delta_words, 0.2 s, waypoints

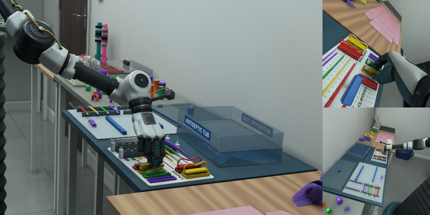R 8 514 1419, 0 100 0, 44 0 -90, 10, tips 15 35 124, 24 60 125, 6 60 126, -10 42 58, -22 41 53. Base. Camera 542, 2 24 97, 100 -6 0

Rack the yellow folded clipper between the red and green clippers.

R left 1 away 1 tipaway 0 close 10t500508497i500496499m499495498r500501499l500501499 B500500500
